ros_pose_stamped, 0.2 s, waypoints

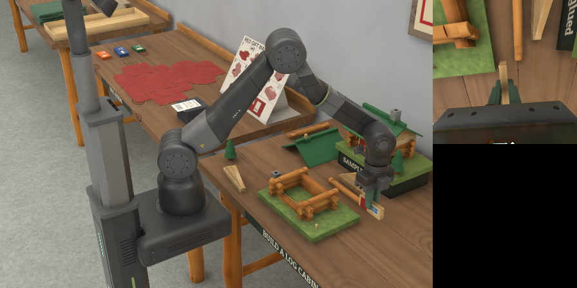R 545 -316 74, 0 0 -100, 100 0 0, 13. Base. Camera -432 -1228 1036, 39 77 -50, 88 -47 -4
pose: {position: {x: 0.5449, y: -0.3159, z: 0.0735}, orientation: {x: 0.707, y: 0.707, z: 0.000, w: 0.001}}
gripper: {position: 0.0128}
base: {forward: 0.0000, left: 0.0000, turn_left: 0.000}

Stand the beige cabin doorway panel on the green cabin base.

pose: {position: {x: 0.5293, y: -0.2993, z: 0.1115}, orientation: {x: 0.707, y: 0.707, z: -0.001, w: 0.000}}
gripper: {position: 0.0000}
base: {forward: -0.0002, left: -0.0002, turn_left: 0.000}
